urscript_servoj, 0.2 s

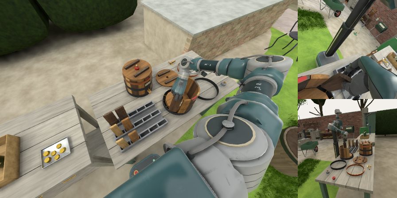R joints 58 79 -86 85 -62 83 52, 342 -411 237, -1 0 -100, -57 82 1, 10, tips 14 33 124, 23 57 126, 6 58 125, -10 43 56, -22 42 51. Torso joints 899. Base. Head -31 58. Camera 112 -43 836, 45 -27 -85, -52 -85 0
servoj([1.0088, 1.3781, -1.5017, 1.4766, -1.0750, 1.4573, 0.9037])
rq_move(230)
set_thumb([0.014, 0.033, 0.124])
set_index([0.023, 0.057, 0.126])
set_middle([0.006, 0.058, 0.125])
set_ring([-0.010, 0.043, 0.056])
set_little([-0.022, 0.042, 0.051])
set_torso([0.899])
set_base([0.000, 0.000, 0.0000])
set_head([-0.5479, 1.0084])

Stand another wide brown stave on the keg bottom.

servoj([0.9884, 1.3957, -1.5068, 1.4651, -1.0644, 1.4262, 0.9014])
rq_move(255)
set_thumb([0.018, 0.058, 0.115])
set_index([0.021, 0.044, 0.121])
set_middle([0.006, 0.047, 0.121])
set_little([-0.022, 0.042, 0.050])
set_base([0.000, 0.000, 0.0001])
